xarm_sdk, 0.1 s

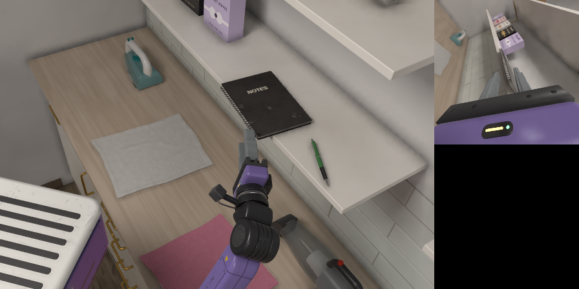R 661 -470 519, 97 25 2, 3 -19 98, 36. Camera -84 -554 1292, 67 14 -73, 24 -97 4
arm.set_servo_cartesian([660.7, -470.1, 518.6, 88.6, -11.1, 105.0])
arm.set_gripper_position(276)

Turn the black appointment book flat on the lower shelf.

arm.set_servo_cartesian([664.8, -459.0, 520.4, 89.7, -18.2, 99.3])
